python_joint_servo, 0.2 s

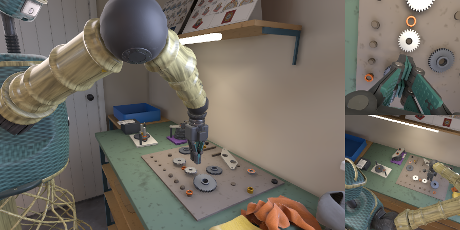R joints 131 52 35 115 -75 -62 -42, 662 -327 105, 0 1 -100, 100 -3 0, 0. Torso joints 644. Base. Camera 235 -998 499, 42 87 -26, 90 -43 0
arm.servo_j([2.288, 0.906, 0.606, 2.004, -1.302, -1.084, -0.725])
arm.gripper.move(0.000)
torso.move(0.644)
base.move(0.000, 0.000, 0.000)

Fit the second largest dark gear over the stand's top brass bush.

arm.servo_j([2.295, 0.976, 0.594, 1.997, -1.300, -1.057, -0.789])
arm.gripper.move(0.040)
